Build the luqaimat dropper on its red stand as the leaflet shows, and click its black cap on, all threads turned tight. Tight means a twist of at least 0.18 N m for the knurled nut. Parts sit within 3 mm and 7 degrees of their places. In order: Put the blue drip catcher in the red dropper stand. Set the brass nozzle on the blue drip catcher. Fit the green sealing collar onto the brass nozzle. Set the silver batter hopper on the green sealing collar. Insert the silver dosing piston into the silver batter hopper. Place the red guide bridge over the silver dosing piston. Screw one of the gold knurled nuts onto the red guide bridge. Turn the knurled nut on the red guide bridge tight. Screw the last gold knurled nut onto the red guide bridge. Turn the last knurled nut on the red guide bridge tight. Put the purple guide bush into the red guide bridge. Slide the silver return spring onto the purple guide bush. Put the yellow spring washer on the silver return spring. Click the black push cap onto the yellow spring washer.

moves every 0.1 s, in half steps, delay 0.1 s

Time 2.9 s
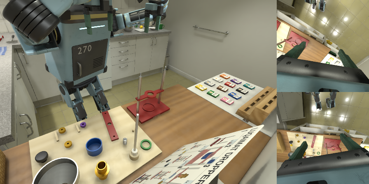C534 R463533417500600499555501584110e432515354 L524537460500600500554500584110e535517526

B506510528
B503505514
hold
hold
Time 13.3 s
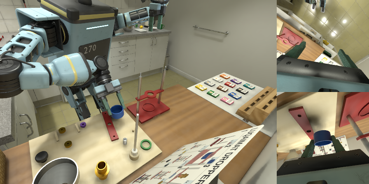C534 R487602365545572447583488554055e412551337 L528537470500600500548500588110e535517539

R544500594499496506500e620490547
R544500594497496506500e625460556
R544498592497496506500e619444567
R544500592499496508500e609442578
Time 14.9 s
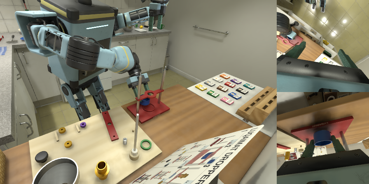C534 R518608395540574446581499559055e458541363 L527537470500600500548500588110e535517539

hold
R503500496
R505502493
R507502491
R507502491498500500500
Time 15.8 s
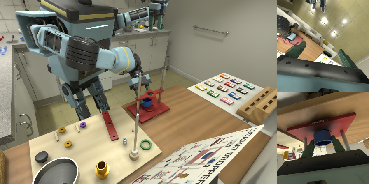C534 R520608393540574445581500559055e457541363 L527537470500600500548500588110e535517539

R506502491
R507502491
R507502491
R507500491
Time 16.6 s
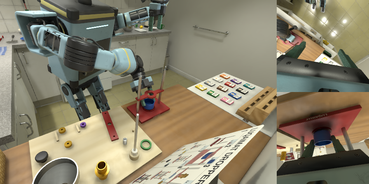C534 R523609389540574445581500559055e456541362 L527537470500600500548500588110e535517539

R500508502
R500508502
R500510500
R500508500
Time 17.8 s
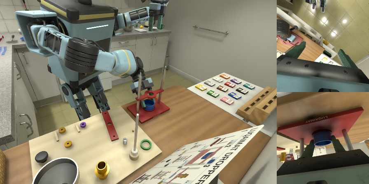C534 R524611389540573445581500559055e457542362 L527537470500600500548500588110e535517539

hold
hold
hold
R494488509
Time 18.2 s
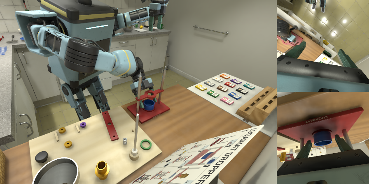C534 R524611389540573445581500559078e457542362 L527537470500600500548500588110e535517539

R482468524
R472444538
R466428547500502502500
R465430543
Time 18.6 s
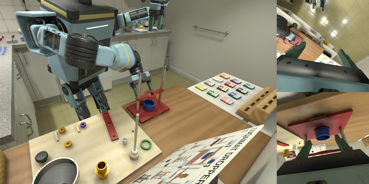C534 R519602395540573445581500559078e457539362 L528537470500600500548500588110e535517539

R463442529500504502500
R458458499502506500500
R448474468504506503497
R436486441504510503500
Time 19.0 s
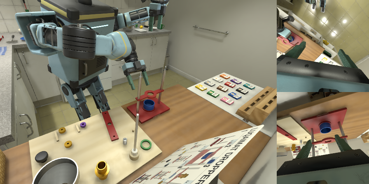C534 R510591398538574445583500556078e456532362 L528537470500600500548500588110e535517539

R428490428506512503492
R425492421507516505500
R426492419507520505495
R430492416509522506500
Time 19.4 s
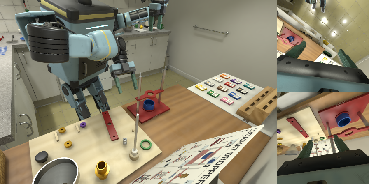C534 R495589382530578445588500548065e441530349 L527537470500600500548500588110e535517539

R435492411511526506495
R444492408513530506500
R454494406513532506495
R466494406515534504500e424500482
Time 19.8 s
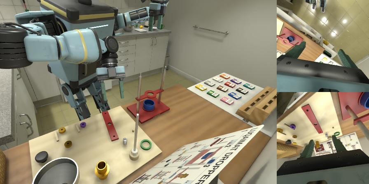C534 R481587362516584448596500529055e419530338 L527537470500600500548500588110e535517539

R476494409516534502496e439498488
R483494412516534502500
R489494413516534502500
R499492417516534501500
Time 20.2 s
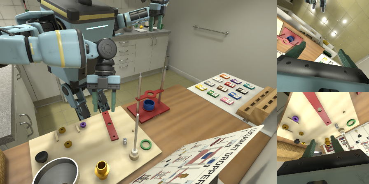C534 R476586342501590457600500504051e405531335 L528537470500600500548500588110e535517539

R502496421516534499500
R506498424514534498500
R508496424515534496500
R509498429515532494500
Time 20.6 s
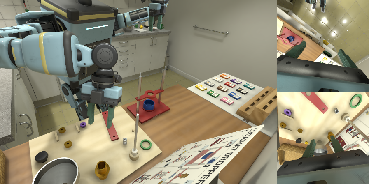C534 R477585325493595470597500478051e403532335 L527537470500600500548500588110e535517539

R507502430513532494500
R508506438513534494500
R506512446513534492500
R507518457514534490500
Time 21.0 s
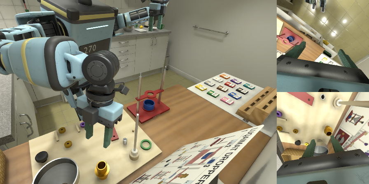C534 R479585312491598482590500457051e407533335 L527537470500600500548500588110e535517539

R505522466514534490500
R506524477512532490500
R505528483510532489500
R504528488509526491500
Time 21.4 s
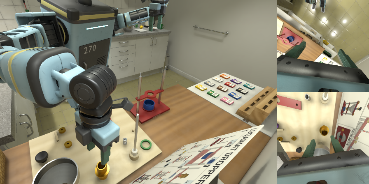C534 R481590304496600496574500433051e410536336 L528537470500600500548500588110e535517539

R501528494505518493500e498506500
R500520498503510496500
R500508500500504498500
hold
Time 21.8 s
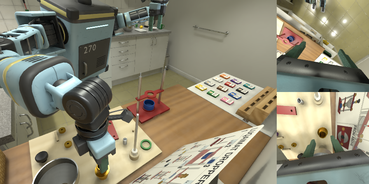C534 R481595303500600500566500425051e410538336 L527537470500600500548500588110e534517539

R500500500
hold
R502514500
R508534503502500500500
R507544505
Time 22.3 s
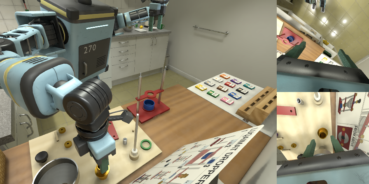C534 R481596303501600500565499424051e410538336 L527537470500600500548500588110e534517539

R504544503
R502532500
R500516500
R500504500
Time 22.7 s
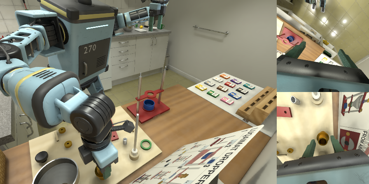C534 R482605304500600501565500424051e412542336 L528537470500600500548500588110e535517539

hold
R500500500500500500472
R500500500
hold
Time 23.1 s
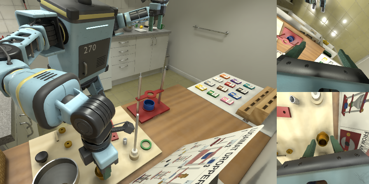C534 R482606304500600501565500424042e412542336 L528537470500600500548500588110e534517539

hold
hold
hold
R500500500500500500492
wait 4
R500474500
R502446502500502500500
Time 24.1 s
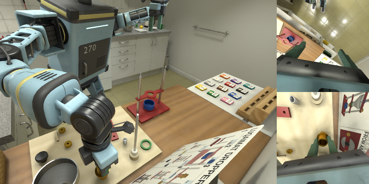C534 R482605304500600501565500424030e412542336 L528537470500600500548500588110e534517539

R508420511500506500500
R512410524500508500500
R523414544500510500500
R531430562500510500500
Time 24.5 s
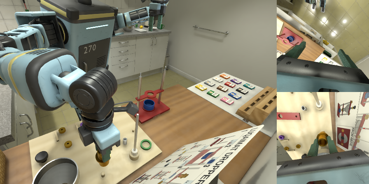C534 R484588307501600500562500421030e412536336 L527537470500600500548500588110e534517539

R539442575500510500500
R540446579500510500500e523472508
R540450581500510500500e525470510
R540452581500510500500e530474513
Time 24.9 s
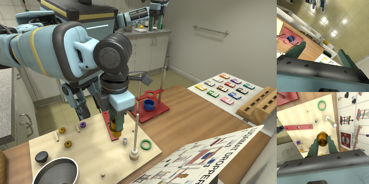C534 R491577322500600500556500417030e415531337 L528537470500600500548500588110e535517539

R540452581500510500500e532476515
R540450581500510498500e538474516
R540452581502508500500e541472521
R542450580500508500500
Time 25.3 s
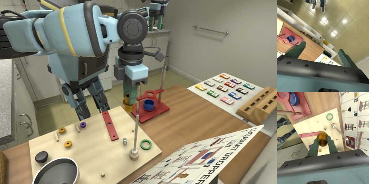C534 R500565342501600500549500413030e422525340 L528537470500600500548500588110e534517539

R540450579500510500500
R540452581500510500500
R540450581500510500500
R540450581500510498500
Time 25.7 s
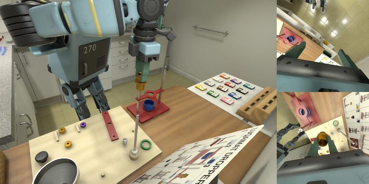C534 R509554360500600500543500410030e433519347 L528537470500600500548500588110e534517539

R540452581500510498500
R540456579500510500500
R539474577500510500500
R535498572500512500500
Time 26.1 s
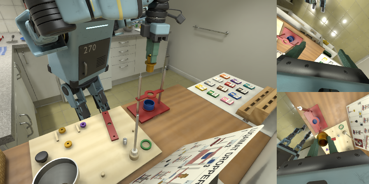C534 R517545378500600500536500407030e444513356 L527537470500600500548500588110e534517539

R529528559500512500500
R520556542500512500500
R511582522502512500500e507532493
R505594509502510498500e501538484
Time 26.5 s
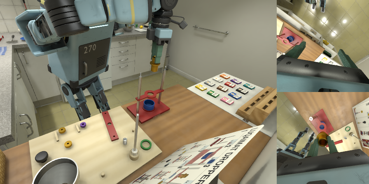C534 R523553389500600500527500404030e451514362 L528537470500600500548500588110e534517539

R500596502500510500500e499540484
R498588502500508500500
R498574502500506500500
R498552502
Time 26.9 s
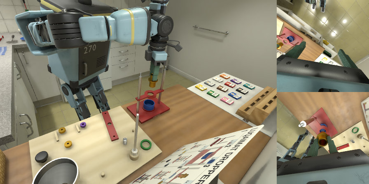C534 R523574390500600500520500402030e452523359 L528537470500600500548500588110e535517539

R500526500
R500508500
hold
hold
R500500500
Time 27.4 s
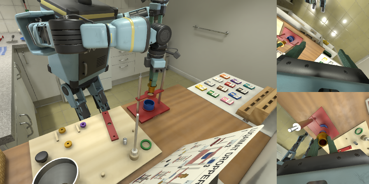C534 R523579390500600500519500402030e452526358 L528537470500600500548500588110e535517539

R498506500
R498510500
R498510500
R500508500
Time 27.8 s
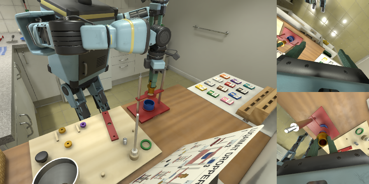C534 R523581390500600500519500402030e452527358 L528537470500600500548500588110e535517539

R500510500
R500510500
R500510500
R500510500
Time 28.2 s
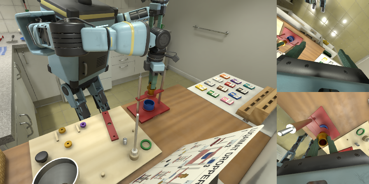C534 R523583390500600500519500402030e452528358 L528537470500600500548500588110e535517539

R500512502
R498510502
R500510500
R500510500
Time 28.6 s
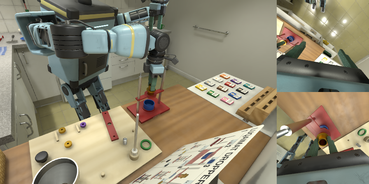C534 R523586390500600500519500402030e452529358 L528537470500600500548500588110e535517539

R500510500
R500510500
R500510500
R500510500
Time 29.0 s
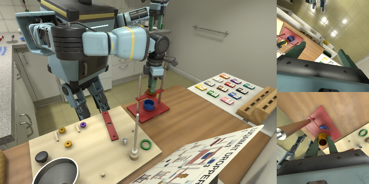C534 R523588390500600500519500402030e452531358 L528537470500600500548500588110e535517539

R500508500
R500506500
hold
hold
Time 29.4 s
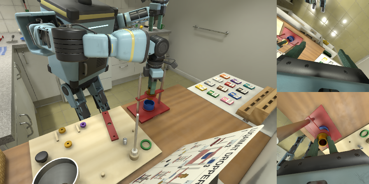C534 R523590390500600500519500402030e452532358 L528537470500600500548500588110e535517539

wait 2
R500502500
hold
R498504500
hold
R500498500
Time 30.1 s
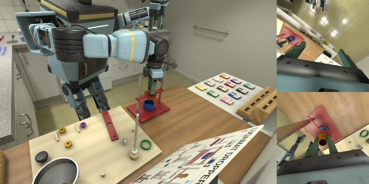C534 R523591390500600500519500402030e452532358 L528537470500600500548500588110e535517539

hold
hold
hold
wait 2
R500500500500500500521
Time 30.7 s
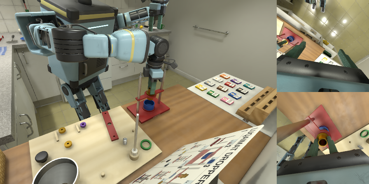C534 R523590390500600500519500402030e452532358 L528537470500600500548500588110e535517539

hold
hold
hold
R498494500
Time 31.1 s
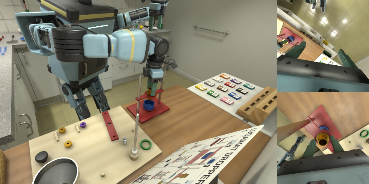C534 R523590390500600500519500402051e452532358 L527537470500600500548500588110e535517539

R500472500
R500448498
R504438488500494502500
R508442477500488502500
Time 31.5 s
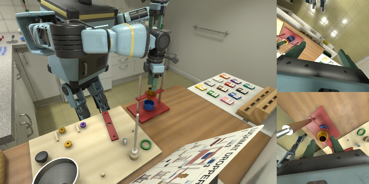C534 R523583389500600500520500402051e452529358 L527537470500600500548500588110e535517539

R512466459499486504500
R518496440497486504504
R522524425497486504500
R522538414499486504505
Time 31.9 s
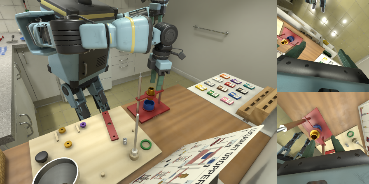C534 R526578379498600499530500405055e452527359 L527537470500600500548500588110e535517539

R514546411499486504500
R504546410498486502503
R492546410498486502500
R478546409497486504500
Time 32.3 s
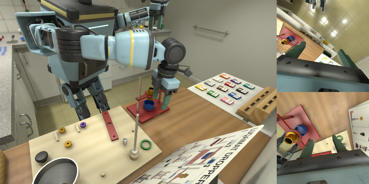C534 R529587360495600498540500408062e454532359 L528537470500600500548500588110e535517539

R467548414497486504500
R460546421498486502500
R459550429498488502500
R463552438498488502500
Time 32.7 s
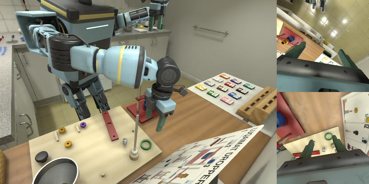C534 R523596343494600497549500413062e449538355 L528537470500600500548500588110e535517539

R474550457498490502500
R486540475498492502500
R493524491500496502500
hold
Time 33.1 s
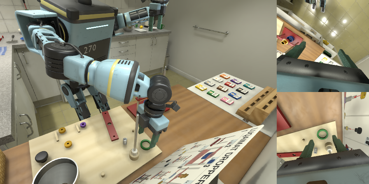C534 R517607333493600495555500417062e446543352 L527537470500600500548500588110e535517539

hold
hold
R504514501
R504530501
R502536500
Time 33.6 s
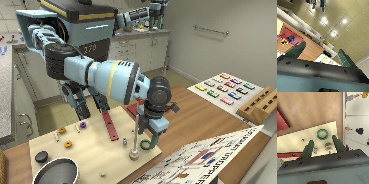C534 R517609333492600495555500417062e446544352 L527537470500600500548500588110e535517539

R502528500
R502518502
R500508500
R500502500
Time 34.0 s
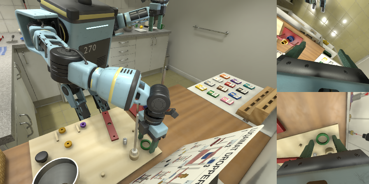C534 R518615333492600495555500417062e447548353 L528537470500600500548500588110e535517539

hold
R500500500500500500475
hold
hold
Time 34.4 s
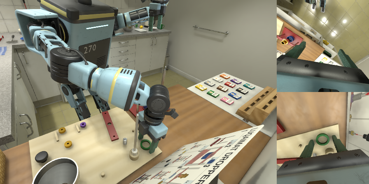C534 R518615333492600495555500417055e447548353 L528537470500600500548500588110e535517539

hold
hold
R500500500500500500492
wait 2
R502472502500502500500
R503444507500506500500
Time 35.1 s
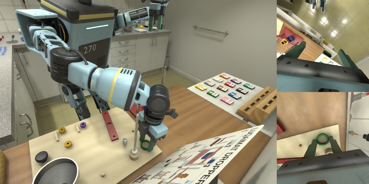C534 R517615333492600495555500417043e447548353 L528537470500600500548500588110e535517539

R513424520500512500500
R522422540500514500500
R535432560500514500500
R543448576500516500500
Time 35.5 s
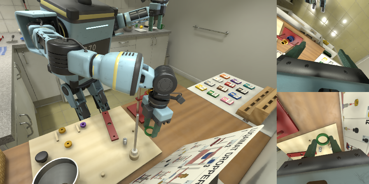C534 R521599339492600495548500412043e448540354 L527537470500600500548500588110e535517539

R542456583500516500500
R535458588500514500500e531470533
R522458593500514500500
R507458594500516500500
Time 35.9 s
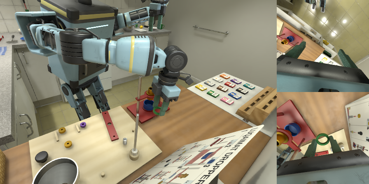C534 R529589358492600496537500407043e455535360 L528537470500600500548500588110e535517539

R491460594502516500500
R481460592502514500500
R476468587500512500500
R475482579500512500500
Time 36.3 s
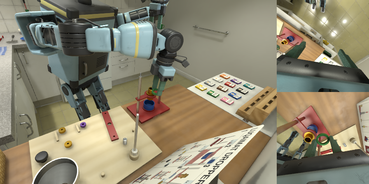C534 R526580379491600497527500404043e456529362 L528537470500600500548500588110e534517539

R481502558502512500500
R488518535502510502500
R496518515502506502500
hold
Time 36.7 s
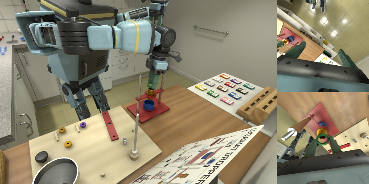C534 R522581390490599498519500402043e455528362 L527537470500600500548500588110e534517539

hold
hold
R500500500
R502504500
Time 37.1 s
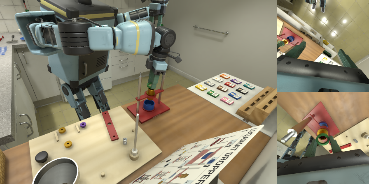C534 R522582390490600498519500402043e456528362 L527537470500600500548500588110e534517539

R502510500498500498500
R502512500
R502510498
R500510498
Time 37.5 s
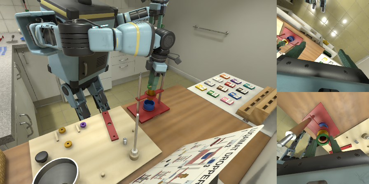C534 R523584390491600498519499402043e456529362 L528537470500600500548500588110e534517539

R500512500
R500512500
R500512500
R500512500
